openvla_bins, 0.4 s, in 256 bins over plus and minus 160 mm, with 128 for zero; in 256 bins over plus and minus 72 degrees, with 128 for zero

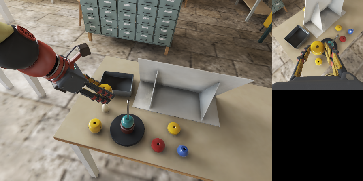R -115 3 519, 43 30 85, 58 63 -52, 54. Camera 604, 6 -66 -74

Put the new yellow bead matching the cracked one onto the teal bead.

180 127 88 127 134 136 86
